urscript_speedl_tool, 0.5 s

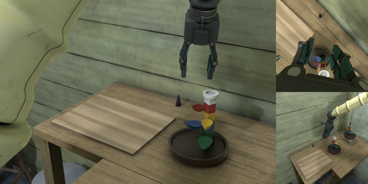R 149 343 859, -1 98 19, 99 3 -14, 54. Camera 1331, -1 43 90, 100 2 0

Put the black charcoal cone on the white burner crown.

speedl(in_tool([0.150, -0.068, 0.147, -0.11, -0.08, 0.52]), a=5)
rq_move(131)
